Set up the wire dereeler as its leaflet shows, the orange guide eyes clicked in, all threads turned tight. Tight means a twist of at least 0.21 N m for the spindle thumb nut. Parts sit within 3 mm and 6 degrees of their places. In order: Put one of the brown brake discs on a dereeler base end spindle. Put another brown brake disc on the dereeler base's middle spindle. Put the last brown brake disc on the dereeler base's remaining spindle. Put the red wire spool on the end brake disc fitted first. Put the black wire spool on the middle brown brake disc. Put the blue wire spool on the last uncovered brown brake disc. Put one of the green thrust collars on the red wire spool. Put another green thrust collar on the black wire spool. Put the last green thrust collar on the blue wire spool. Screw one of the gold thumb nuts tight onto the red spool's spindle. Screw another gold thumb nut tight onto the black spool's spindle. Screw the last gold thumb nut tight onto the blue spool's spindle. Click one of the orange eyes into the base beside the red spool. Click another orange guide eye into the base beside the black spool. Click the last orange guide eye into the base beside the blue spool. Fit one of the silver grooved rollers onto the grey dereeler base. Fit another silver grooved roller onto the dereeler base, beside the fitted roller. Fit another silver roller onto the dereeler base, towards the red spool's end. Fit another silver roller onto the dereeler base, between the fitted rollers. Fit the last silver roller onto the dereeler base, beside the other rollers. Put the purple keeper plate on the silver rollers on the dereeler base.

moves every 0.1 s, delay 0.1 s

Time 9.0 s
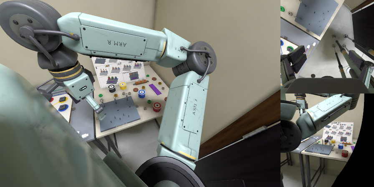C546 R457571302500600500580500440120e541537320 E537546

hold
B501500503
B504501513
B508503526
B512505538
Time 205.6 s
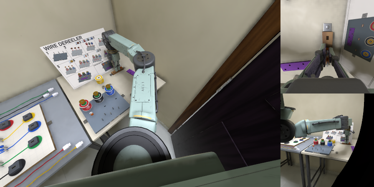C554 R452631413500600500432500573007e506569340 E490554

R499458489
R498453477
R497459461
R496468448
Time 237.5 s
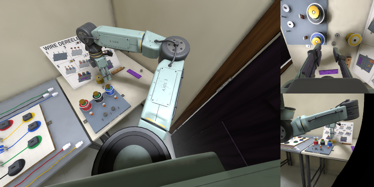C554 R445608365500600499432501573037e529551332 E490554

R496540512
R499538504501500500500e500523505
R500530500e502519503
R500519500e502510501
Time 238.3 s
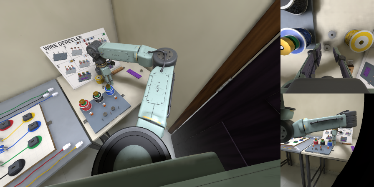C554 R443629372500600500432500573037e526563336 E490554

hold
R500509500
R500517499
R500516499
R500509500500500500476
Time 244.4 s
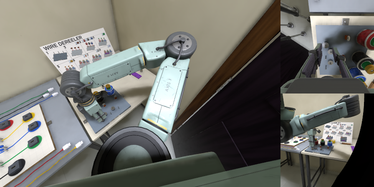C554 R447618305500600500432500573032e533546329 E490554

R489465547500504500500e498495498
R487477555500504500500
R486484560500504500500
R486493561500505500500
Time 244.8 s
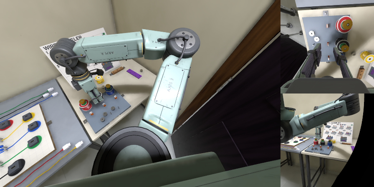C554 R442604326500600500436500577037e533543328 E490554

R486499562501505500500
R487508560501505500500e479511512
R487516559501505500500e477517514
R488529552501504500500
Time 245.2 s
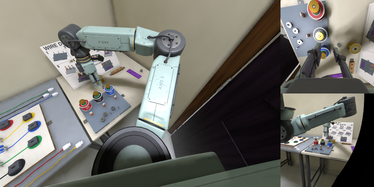C554 R436605352500600499442501582037e525546332 E490554

R490539544502503500500
R494544525
R498544510
R500533502
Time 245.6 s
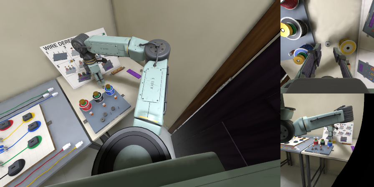C554 R433621367500600499445501583037e517555336 E490554

R500520500
R500509500
R500503500
hold
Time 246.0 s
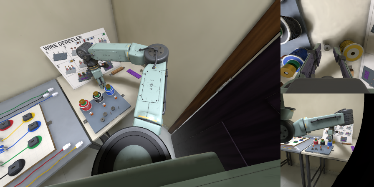C554 R433629367500600500445500583037e517560337 E490554

hold
hold
R500509500
R500517500
R500516500
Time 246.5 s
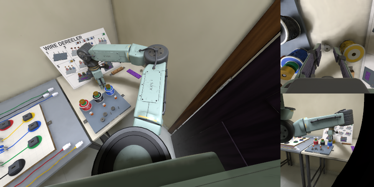C554 R433631367500600500445500583037e517560338 E490554

R500509500500500500476
hold
hold
R500500500
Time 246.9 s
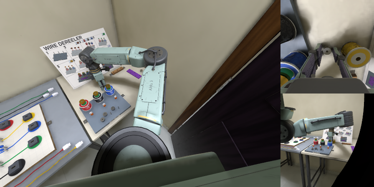C554 R433635367500600500445500583029e517563338 E490554

hold
hold
hold
hold
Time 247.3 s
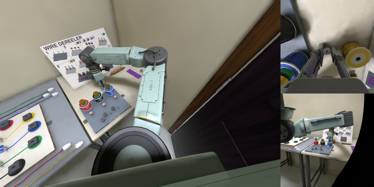C554 R433635367500600500445500583022e517563338 E490554

R500498500
R500487500
R500473499
R502457496
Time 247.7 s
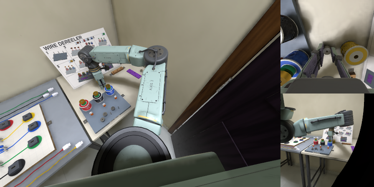C554 R433631367500600500445500583021e517561338 E490554

R505447490
R511451477499498500500
R517461463499496500500e523482488
R522477452499495499500
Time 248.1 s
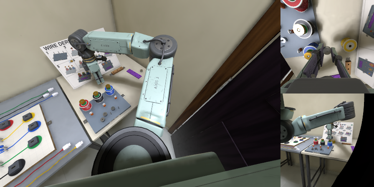C554 R436611360500600501443499582021e521551334 E490554

R525491445499495499500
R526505443499495500500
R525514444499495500500
R524521446499495500500
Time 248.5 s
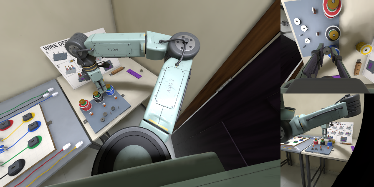C554 R447608337500600501437499578021e535546328 E490554

R523525448499495500500e523509490
R520527455499496500500e518511493
R516526465499497500500e511511496
R510522478
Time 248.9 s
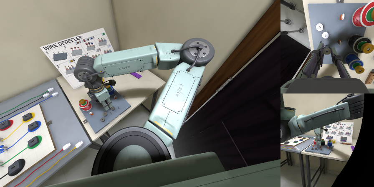C554 R456619316500600501432499574021e545549323 E490554

R504515490499499500500
R501508497
hold
R500500500
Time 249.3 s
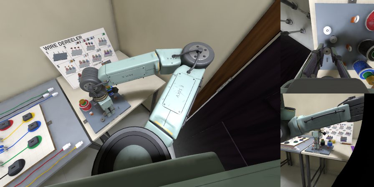C554 R458624312500600500431500573021e547551323 E490554

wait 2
R500501500
R500503501
R499505501
R499506500
R500505500
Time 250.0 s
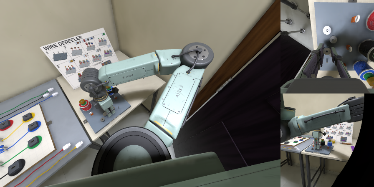C554 R458626313500600500431500573021e546552324 E490554

R501505500
R500505500
R500505500
R500505500
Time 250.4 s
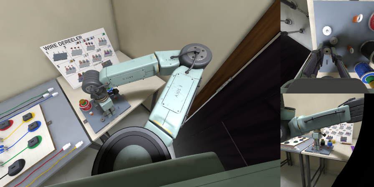C554 R458628313500600500431500573021e546553324 E490554

R500505500
R500506500
R500506500
R500504500500500500511
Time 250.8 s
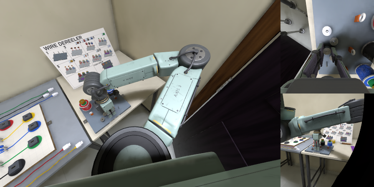C554 R458630313500600500431500573021e546554325 E490554

hold
hold
hold
hold
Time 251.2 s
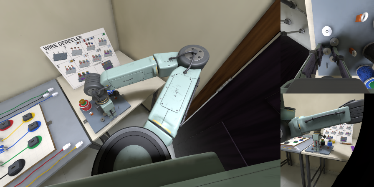C554 R458631313500600500431500573033e546554325 E490554

hold
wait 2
R500487500
R501474502500499500500
R506467512500492500500
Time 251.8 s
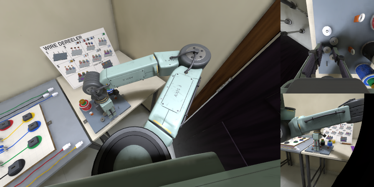C554 R458628313500600500431500573033e546553324 E490554

R512466525500484500504e516498487
R518473540499475500500e520510488
R523483551499468500500e519516490
R525491556500464500500e516519493
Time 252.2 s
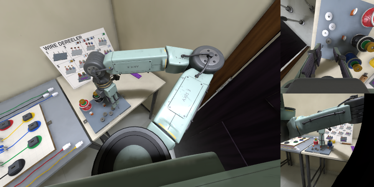C554 R463615326500600500414500550037e553552319 E490554

R526496556501463500500e511520496
R527500557501463499500
R527503558501463499500
R527505558501462500500
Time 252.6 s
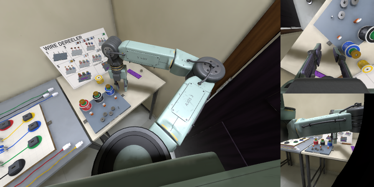C554 R474613350500600499400500498037e558561317 E490554

R527506558501462500500
R527508558501463500500
R526509557501463499500
R526511557501463499500
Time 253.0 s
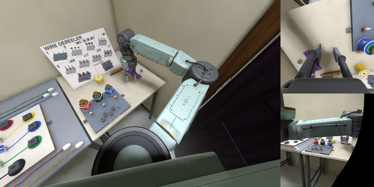C554 R486616374499600499416499446037e557566319 E490554

R526512556501464500500
R526514557501463500500
R526516556501464500500
R523518550502468499500
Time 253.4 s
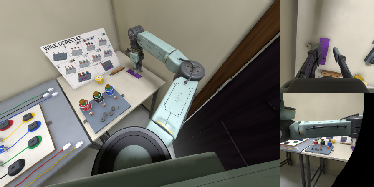C554 R496621398499600498456498410037e550569325 E490554

R519518540502474499500
R512516526502482499500
R506513513501491499500
R502508505
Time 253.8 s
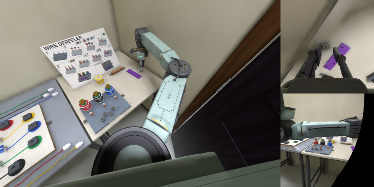C554 R503628413500600499487499401037e541572331 E490554

hold
R500501500501500500500
hold
hold
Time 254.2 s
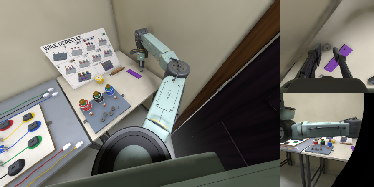C554 R503629413500600500488500401037e540573331 E490554

hold
R500509500
R500517500
R500516500
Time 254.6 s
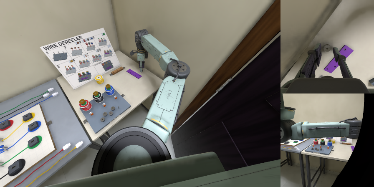C554 R503631413500600500488500401037e540574331 E490554

R500509500500500500476
R500503500
hold
hold
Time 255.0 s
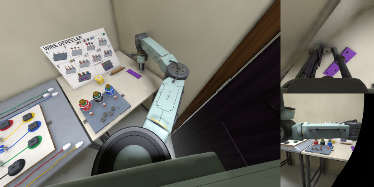C554 R503635413500600500488500401029e540576331 E490554

hold
hold
hold
hold
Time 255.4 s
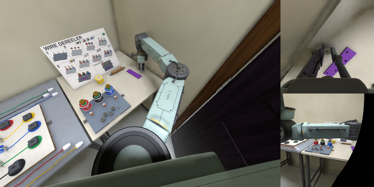C554 R503635413500600500488500401022e540576331 E490554

R500498500
R500489499
R499480496
R493474483
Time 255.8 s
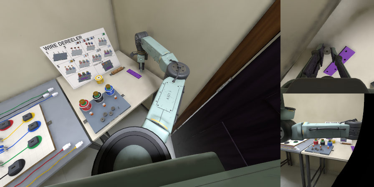C554 R503632413500600500488500401021e540575331 E490554

R487475468
R483480456
R480485449e525497483
R478489444e523500483
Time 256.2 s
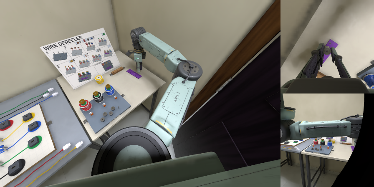C554 R498622398501600501488501401021e548570326 E490554

R477492443e519499485
R477494443e516500487
R477496443
R477498443
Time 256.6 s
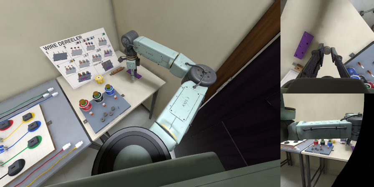C554 R488619374501600501488501401021e558570319 E490554

R477499442
R477500442
R477501442
R477503443
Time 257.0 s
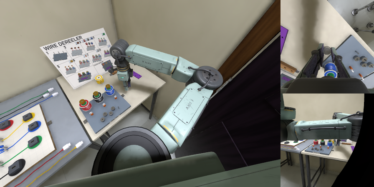C554 R478619349501600501488501401021e561569316 E490554

R478505444
R480508450
R484510459
R489511474
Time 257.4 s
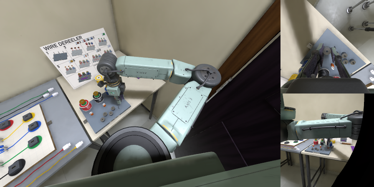C554 R470621327501600501488501401021e560568317 E490554

R494510487
R498506496
hold
hold
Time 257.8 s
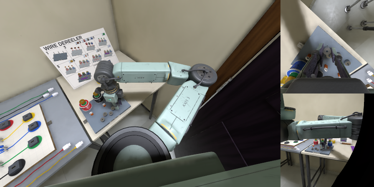C554 R468624322500600500488500401021e558569319 E490554

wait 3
R499502500
R499503500
R499504500
R500505500
